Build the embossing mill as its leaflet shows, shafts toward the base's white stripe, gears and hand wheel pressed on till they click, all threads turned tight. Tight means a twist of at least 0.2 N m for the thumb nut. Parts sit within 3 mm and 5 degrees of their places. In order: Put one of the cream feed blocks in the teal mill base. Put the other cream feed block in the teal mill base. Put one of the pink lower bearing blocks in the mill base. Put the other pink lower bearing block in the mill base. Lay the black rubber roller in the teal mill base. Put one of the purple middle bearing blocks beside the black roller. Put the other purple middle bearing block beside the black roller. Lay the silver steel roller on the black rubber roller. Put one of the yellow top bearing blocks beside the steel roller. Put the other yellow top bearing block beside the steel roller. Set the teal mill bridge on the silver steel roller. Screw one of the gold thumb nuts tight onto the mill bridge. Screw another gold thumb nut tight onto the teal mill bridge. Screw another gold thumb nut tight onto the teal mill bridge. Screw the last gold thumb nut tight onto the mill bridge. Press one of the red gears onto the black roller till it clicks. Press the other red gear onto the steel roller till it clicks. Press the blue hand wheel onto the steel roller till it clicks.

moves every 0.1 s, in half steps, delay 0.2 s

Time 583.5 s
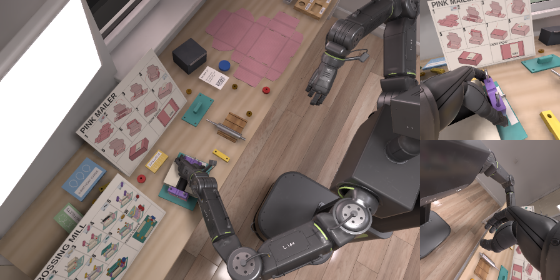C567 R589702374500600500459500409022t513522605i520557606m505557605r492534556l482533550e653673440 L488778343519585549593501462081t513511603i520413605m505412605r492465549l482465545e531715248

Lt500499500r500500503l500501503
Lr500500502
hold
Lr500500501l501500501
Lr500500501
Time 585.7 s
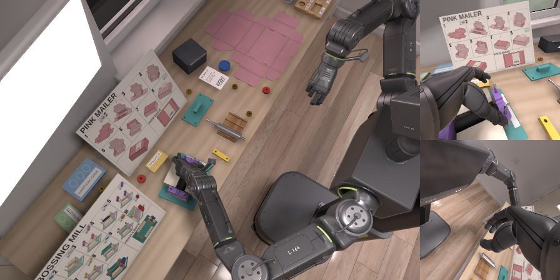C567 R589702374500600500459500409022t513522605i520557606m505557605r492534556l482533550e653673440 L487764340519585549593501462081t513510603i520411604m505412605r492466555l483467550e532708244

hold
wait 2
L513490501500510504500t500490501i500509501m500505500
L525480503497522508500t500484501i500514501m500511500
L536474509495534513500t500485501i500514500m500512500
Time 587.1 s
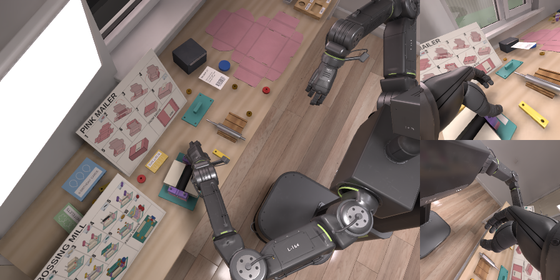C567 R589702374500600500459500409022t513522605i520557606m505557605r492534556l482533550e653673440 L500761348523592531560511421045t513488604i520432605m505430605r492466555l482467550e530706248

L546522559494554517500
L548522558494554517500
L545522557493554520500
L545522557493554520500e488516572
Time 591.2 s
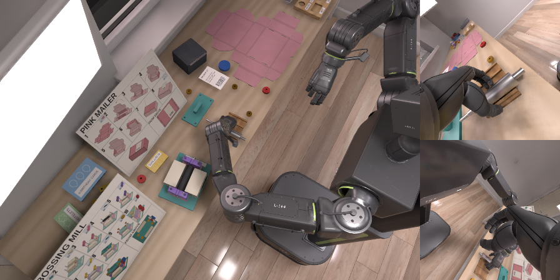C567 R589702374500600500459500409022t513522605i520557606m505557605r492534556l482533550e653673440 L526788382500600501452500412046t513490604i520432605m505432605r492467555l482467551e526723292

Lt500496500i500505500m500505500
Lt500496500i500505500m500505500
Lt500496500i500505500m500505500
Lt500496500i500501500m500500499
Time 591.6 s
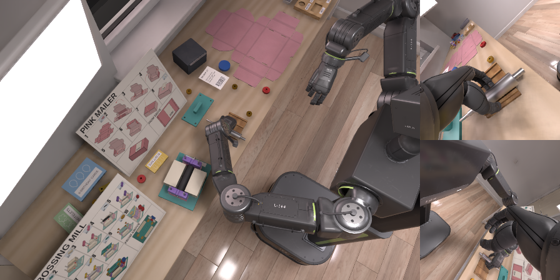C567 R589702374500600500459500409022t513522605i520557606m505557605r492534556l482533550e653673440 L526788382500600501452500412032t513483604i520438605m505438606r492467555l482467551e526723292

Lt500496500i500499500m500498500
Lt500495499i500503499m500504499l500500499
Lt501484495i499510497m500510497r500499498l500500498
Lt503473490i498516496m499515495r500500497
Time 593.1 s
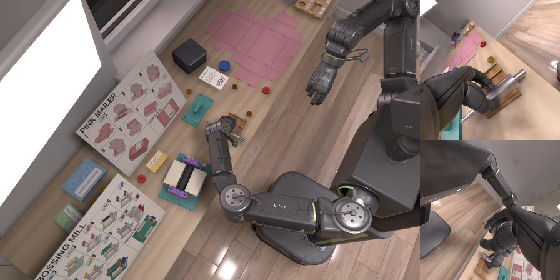C567 R589702374500600500459500409022t513522605i520557606m505557605r492534556l482533550e653673440 L526787382500600501452500412023t513478604i519443605m506442605r492467549l482467544e526722292

L506372457500496500500e485430443
L508358441500494500500e488422434
L510352433500494500500m499516494r500499499l500499499e493422425
L508352430499494498500e502426426
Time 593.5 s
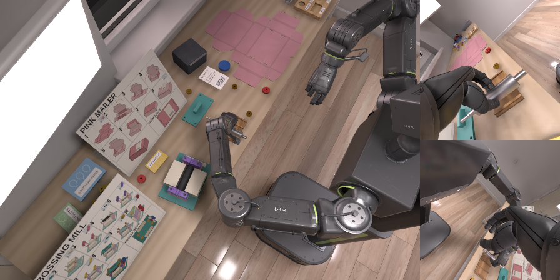C567 R589702374500600500459500409022t513522605i520557606m505557605r492534556l482533550e653673440 L526772378499600501453500412023t513478604i519443605m506442605r491466548l482466544e524714286

L508352430499494498500
L508354430499494498500
L511354431499494498500
L510358433e519444445
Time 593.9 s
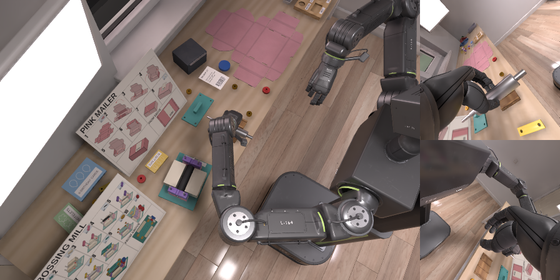C567 R589702374500600500459500409022t513522605i520557606m505557605r492534556l482533550e653673440 L527747366499600501456501410023t513478604i519443605m506443605r492465547l482465543e524701272

L508372441497496499500
L508396451497496499500
L506430467
L504462483
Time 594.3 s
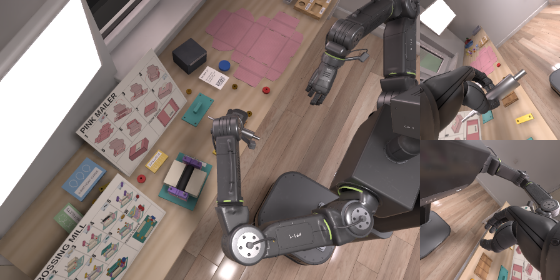C567 R589702374500600500459500409022t513522605i520557606m505557605r492534556l482533550e653673440 L528723355499600501459500409023t513478604i519443605m506443605r492465547l482465543e527691262

hold
L501492497500500500500
hold
hold
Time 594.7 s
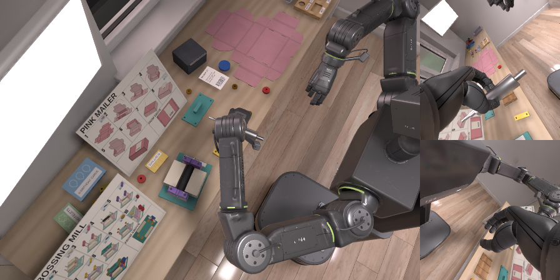C567 R589702374500600500459500409022t513522605i520557606m505557605r492534556l482533550e653673440 L529714351500600500461500408023t513478604i519443605m506443605r492465547l482465543e528689259

B502502500
B506507500
B513514500
Lt504470488m498516493r500499500 B520522499
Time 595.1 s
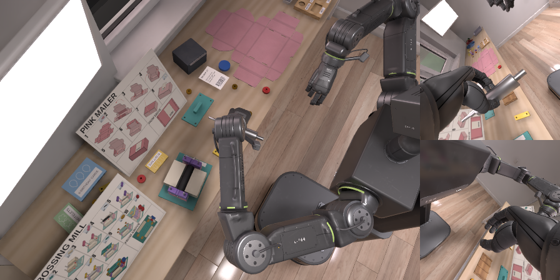C567 R588702374500600500459500409022t513522605i520557606m505557605r492534556l482533550e653673440 L529714351499600500461500408023t513478604i519443605m506443605r492465547l482465543e528689259

B527529499
L496500495 B532535499
B537540499
B541544499
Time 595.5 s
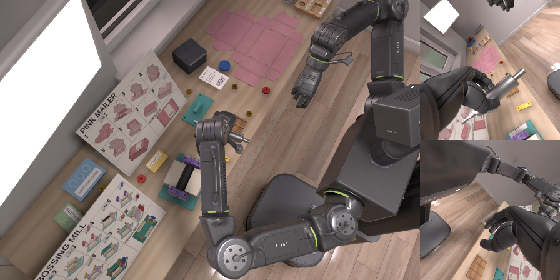C567 R575702370500600500459500409022t513522605i520557606m505557605r492534556l482533550e641673437 L515714347499600500460500408023t513478604i519443605m504443605r492464547l482465543e516689256

B543547499
B545549499
B546550499
B546550499
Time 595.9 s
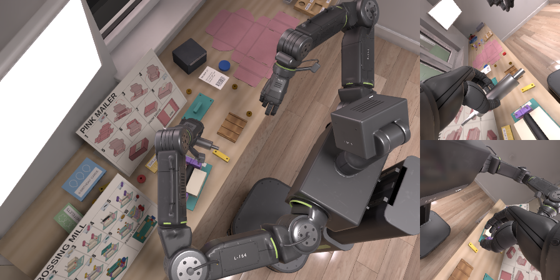C567 R549702363500600500459500409022t513522605i520557606m505557605r492534556l482533550e617673430 L489714340499600500460500408023t514478604i519443605m504443605r492464547l482465543e491689249

B545548499
B542545499
Lt502470487i499516495 B539542499
B534537499
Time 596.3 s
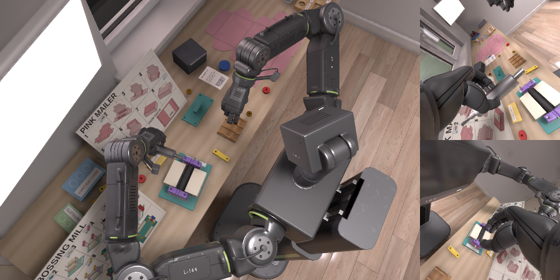C567 R521702355500600500459501409022t513522605i520557606m505557605r492534556l482533550e590673422 L461714332500600500460500408023t514478604i519443605m504443605r492464547l482465543e463689242

B529531499
B523525500
B516518500
B509510500
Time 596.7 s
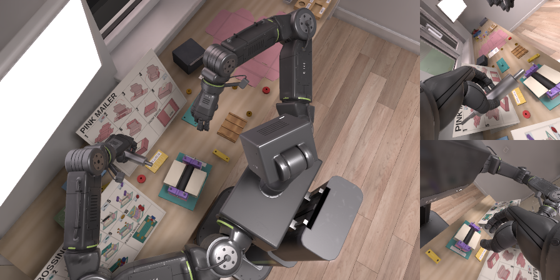C567 R501702349500600501458501409022t513522605i520557606m505557605r492534556l482533550e569673416 L441714327500600500460500409023t513478604i520443605m504443605r492464547l482465543e442689236

hold
hold
hold
Lt501470488
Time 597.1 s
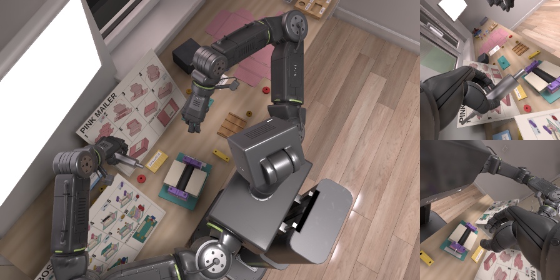C567 R497702348500600500458501409022t513522605i520557606m505557605r492534556l482533550e562673414 L437714326500600500460500409023t513478604i520443605m504443605r492464547l482465543e435688234

hold
hold
hold
hold
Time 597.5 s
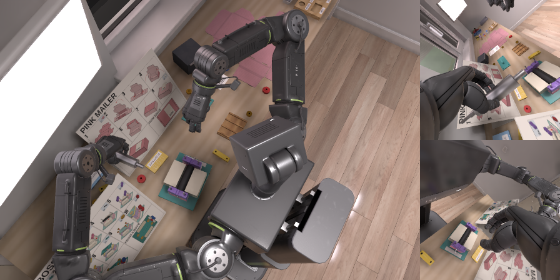C567 R497702349500600500458500409022t513522605i520557606m505557605r492534556l482533550e562673414 L437714326500600500460500409023t512478604i520443605m504443605r492464547l482465543e435689234

hold
hold
hold
L513508499500510500500
L526518500500522500500
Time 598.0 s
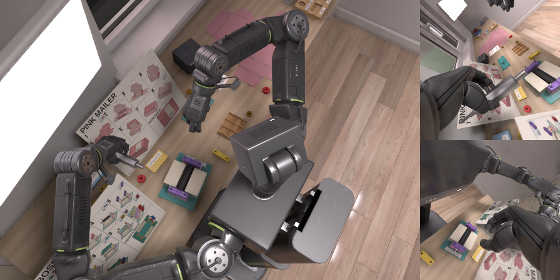C567 R497702349500600500458500409022t513522605i520557606m505557605r492534556l482533550e562673414 L437714326500600500460500409023t512479604i520443605m504443605r492464547l482465543e435689234

L541534500500536500500
L551544503500546500500
L557550503500554500500
L560552504500556500500
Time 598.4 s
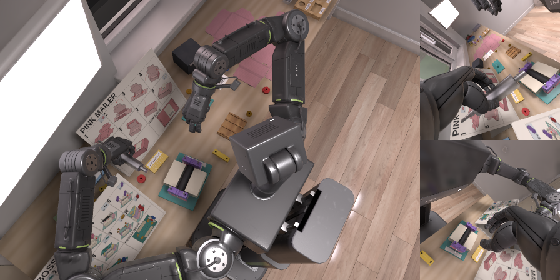C567 R497702348500600500458500409022t513522605i520557606m505557605r492534556l482533550e562673414 L441719326500600500447500415023t512479604i520443605m504443605r492464547l482465543e434690235

L559554502500556500500e489524537
L560554504500556500500e492510538
L559554502500556500500e493504542
L559552502500556500500t504470487i498515495m500516492e494500543
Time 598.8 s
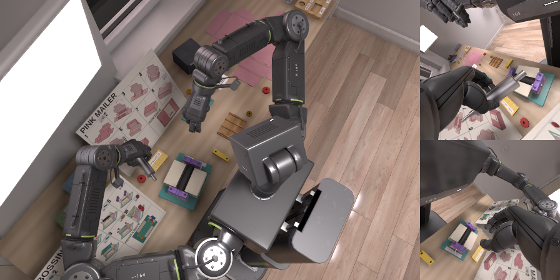C567 R497702349500600500458500409022t513522605i520557606m505557605r492534556l482533550e562673414 L451729327499600500421500438023t512479604i520443605m504443605r492464547l482465543e432696241

L561552501500556500500e495498552
L559552502500556500500e497496555
L560554504500556500500e498494559
L559554502500556500500e500494565
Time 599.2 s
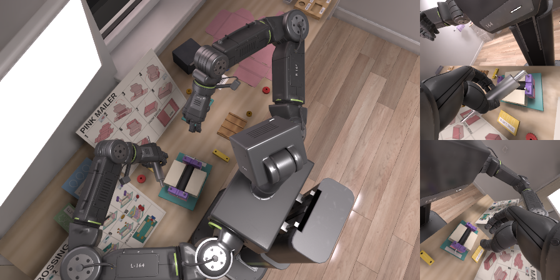C567 R497702349500600500458500409022t513522605i520557606m505557605r492534556l482533550e562673414 L462739327499600500405500469023t512479604i519443605m504443605r492464547l482465543e431696248

L559554502500556500500e504496572
L559552502500556500500e505502569
L559552502500556500500e509498574
L557552503500552500500e512506577
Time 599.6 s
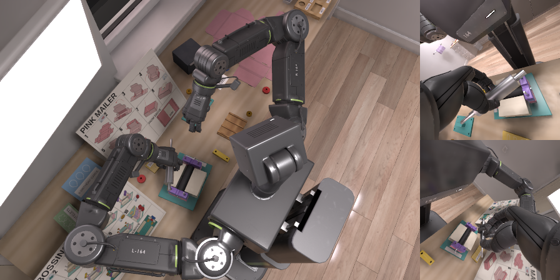C567 R497702349500600500458500409022t513522605i520557606m505557605r492534556l482533550e562673414 L472749328500600500400500504023t513479604i519443605m504444605r492464547l482465543e431695259

L546560501500542500500e511514565
L530566501500528500500e509530548
L516564498502516499500e505534528
L507554497
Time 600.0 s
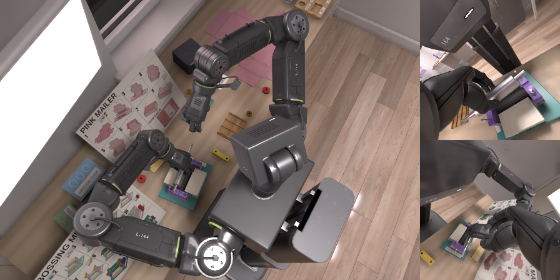C567 R497702349500600500458500409022t513522605i520557606m505557605r492534556l482533550e562673414 L481760329500600500406500533023t513479604i519443605m504444605r492464547l482465543e433696273

L503532497
L501514497
hold
hold
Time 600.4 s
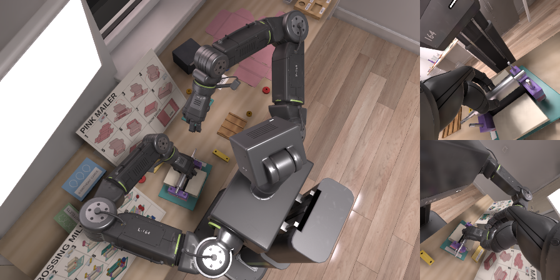C567 R497702349500600500458500409022t513522605i520557606m505557605r492534556l482533550e562673414 L483770329500600501407500538023t513479604i519443605m504444605r492464547l482465543e434702277

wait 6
L501498497
L500502496
L501506493
L501510493
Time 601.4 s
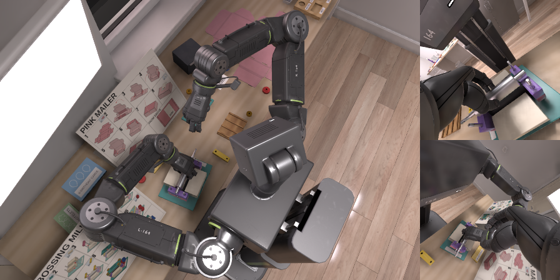C567 R497702349500600500458500409022t513522605i520557606m505557605r492534556l482533550e562673414 L483770329500600501407500538023t513479604i519443605m504444605r492464547l482465543e434702277

L500510496
L501510497
L502510499
L502508499
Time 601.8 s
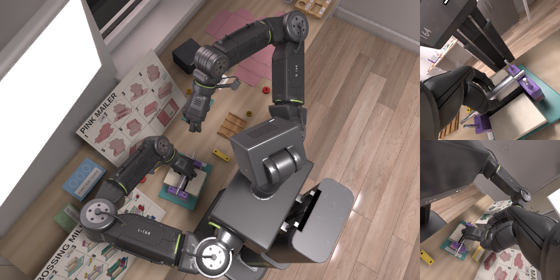C567 R497702349500600500458500409022t513522605i520557606m505557605r492534556l482533550e562673414 L482772328500600501407500538023t513479604i519443605m504444605r492464547l482465543e433704276

L501504497
hold
hold
L501500497t501484496i499508498m500508497
Lt500499500i500500501m500500501
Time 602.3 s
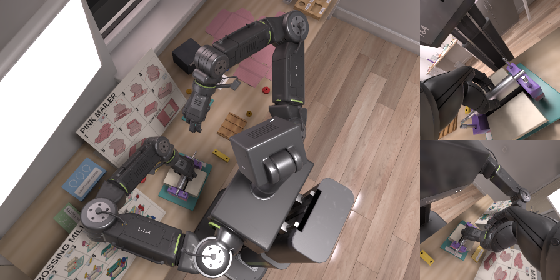C567 R497702349500600500458500409022t513522605i520557606m505557605r492534556l482533550e562673414 L483774328500600501407500538023t513479604i519443605m504444605r492464547l482465543e433705277

Lt500501500i500499500m500499500
Lt500501500i500498500m500499500
Lt500501499i500498499m500498499
Lt500502500i500497500m500497500
Lt500508500i500493500m500492500r500500502l500501503
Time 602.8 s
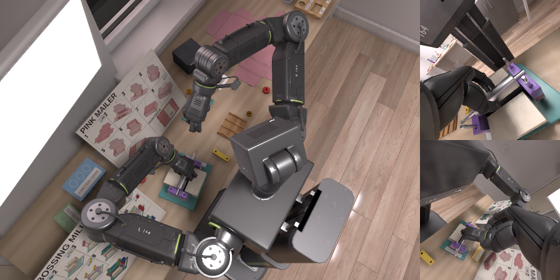C567 R497702349500600500458500409022t513522605i520557606m505557605r492534556l482533550e562673414 L483774328500600501407500538027t512481605i519441605m505442605r492464547l482465543e433705277

Lt500506500i500495500m500494500r500501503
Lr500502506l500501505
Lt501500500m501499500l500500503
Lt500499500r500500503l500500502
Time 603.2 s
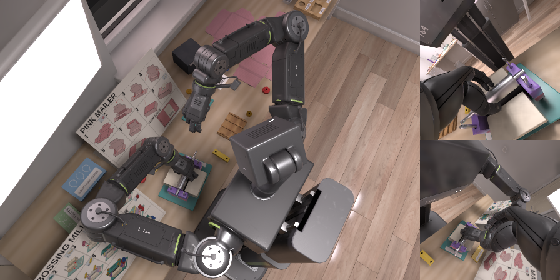C567 R497702349500600500458500409022t513522605i520557606m505557605r492534556l482533550e562673414 L483774328500600501407500538039t512487604i519436605m505435605r492465549l482466545e433705277

Li501499500r500500502l500500501
Lr500500502
Ll501500501
Lr500500501l501501502
hold
Rt500495500i500505500m500505500 L501484497
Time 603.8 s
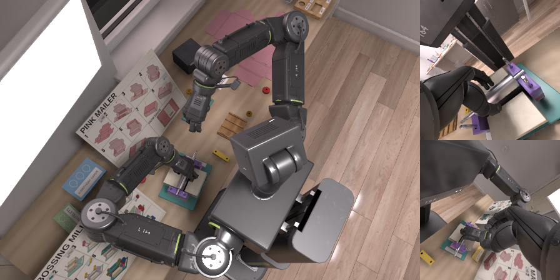C567 R497702349500600500458500409022t513522605i520557606m505557605r492534556l482533550e562673414 L483774328500600501407500538040t512487604i520434605m505434605r492466555l482467549e433705277

Rt500489500i500511500m500511500 L499456498
Rt500484500i500515500m500516500 L492430497500492500500e498460484
Rt500482500i500517500m500517500 L479414491500480500500e495450461
Rt500482500i500517500m500517500 L463414485500466500500e493452440
R501500497t500483498i500516498m500517499 L450428477500456500500e492464421
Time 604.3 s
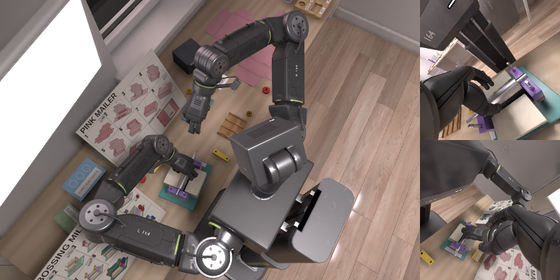C567 R497702349500600500458500409042t513512605i520567606m505567606r492534556l482533550e562673414 L482768328500600501407500536040t512487604i520434605m506434605r492466555l482467550e433702275

L440438475499448498500e493470410
Rm500506500 L436446474499444498500
L436446474500442500500
L437446474498444501500
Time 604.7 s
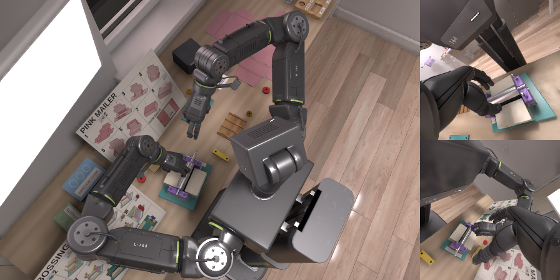C567 R497702349500600500458500409080t512492604i520587605m505588605r492534556l482533550e562673414 L474754325500600501401500513040t512487604i520434605m506434605r492466555l482467550e432694262

R491510495 L437446474498444501500
R471530488500504500500 L437448474498444501500e516478422
R442556479500506500500 L436448474500444500500e518480428
R417580471501508502500 L436448474500444500500e520482433
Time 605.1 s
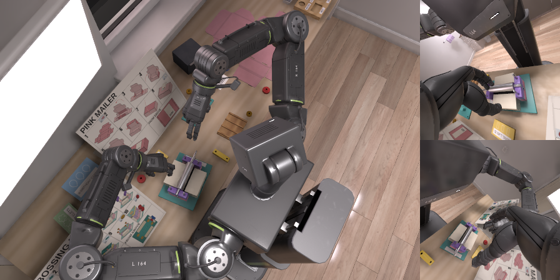C567 R497702349500600500458500409080t512490603i520589604m505590606r492534556l482533550e562674414 L462744321500600501403500478040t512487604i520434605m506434605r492466555l482467550e432690246

R399598465501510502500 L436446474500444500500e522486437
R392606462502510504500 L438448476500444500500e522488443
R391608460502512504500 L438446476500444500500e522490448
R391608460502512504500 L438446476500444500500e523486452
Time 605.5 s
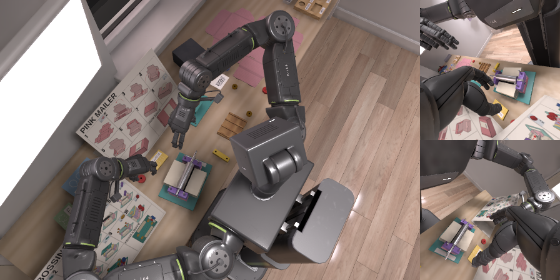C567 R483715344501600500454501411080t513490603i520589604m505590606r492534556l482533550e549673412 L451735317500600500416500445040t512487604i520434605m506434605r492466555l482467550e436687233

R391608460502512504500 L438446476498444501500
R392610462500512506500 L438446476498444501500
R390610463500512506500e393544444 L439448477500444500500
R390610463500512506500e397554438 L441448477501446502500
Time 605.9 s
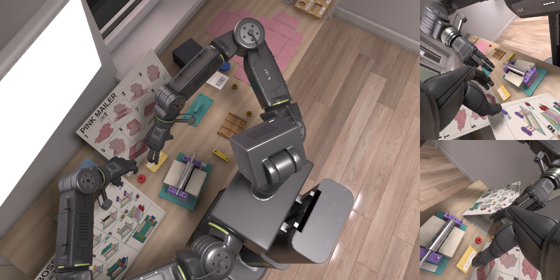C567 R463734338501600501448501414080t513490603i520589604m505590606r492534556l482533550e528676406 L439726313500600500440500420040t512487604i520434605m506434605r492466555l482467550e440685224

R390608463502510506500e400564431 L449454480501452502500
R392608462502510506500e408578428 L459462484498462501500
R394600463502510504500e420582425 L474474489498474501500
R402586462500510504500
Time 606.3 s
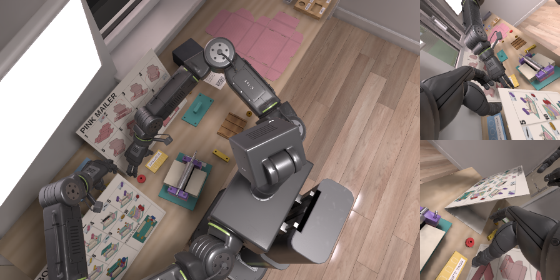C567 R443754331500600501443501418080t513490603i520589604m505590606r492534556l482533550e509685395 L428717308500600500470500405040t512487604i520434605m506434605r492466555l482467550e444683218

R414568464500508504500
R425550464
R432538465500504504500e466580434 Le499498503
R435534468e471586430
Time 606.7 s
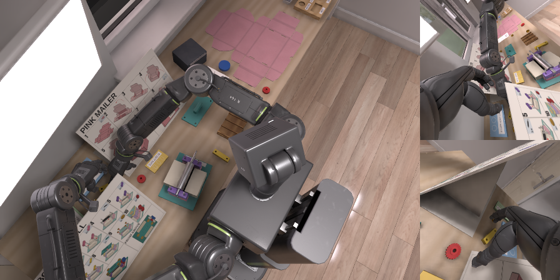C567 R425770325500600502439501421080t513490603i520589604m505590606r492534556l482533550e496700382 L424714307500600499481499402040t512487604i520434605m506434605r492466555l482467550e445682217

R442532474502506506500e482578434
R452528483505510507500e487560441
R465524493506514509500e488538455
R477518501506516509500e496522476
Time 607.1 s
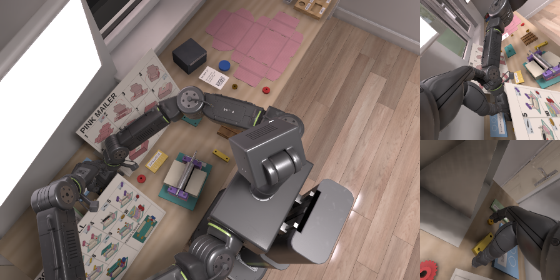C567 R413777319499600502437500422080t513490603i520589604m505590606r492534556l482533550e491714370 L424714307500600499481499402040t512487604i520434605m506434605r492466555l482467550e445682217

R483514505507518508500e500512483
R486512508507518508500e499508487
R490510506507518508500e498506490
R494508507506516509500e499504498
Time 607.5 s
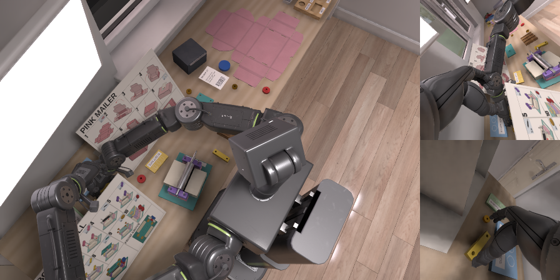C567 R408781318495600506431501428080t513490603i520589604m505590606r492534556l482533550e490719365 L424714307500600499481499402040t512487604i520434605m506434605r492466555l482467550e445682217

R499506507504516505500e503504501
R503504507502516504500 L503498501
R505504507501516502500
R505504507501516502500e501506502
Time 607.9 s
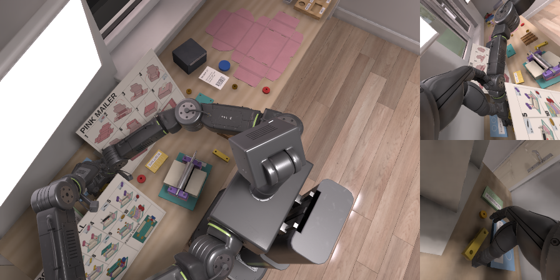C567 R405783320492599510423500436080t513490603i520589604m505590606r492534556l482533550e490719364 L424714307500600499481499402040t512487604i520434605m506434605r492466555l482467550e445682217

R504502505503514501500e502510499
R504502505503514501500
R504502505503512501500
hold
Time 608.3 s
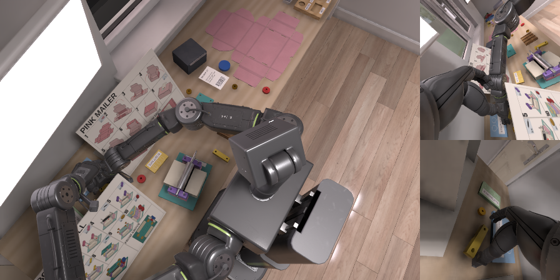C567 R406784321492599511418500443080t513490603i520589604m505590606r492534556l482533550e490720365 L424714307500600499480499402040t512487604i520434605m506434605r492466555l482467550e445682217

hold
hold
R504498500
hold
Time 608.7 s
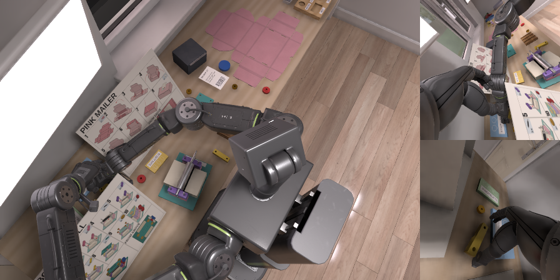C567 R406784321492599513415500448080t513490603i520589604m505590606r492534556l482533550e490720365 L424714307500600499480499402040t512487604i520434605m506434605r492466555l482467550e445682217

hold
hold
R505498502 L505498502
R506498504 L506498504
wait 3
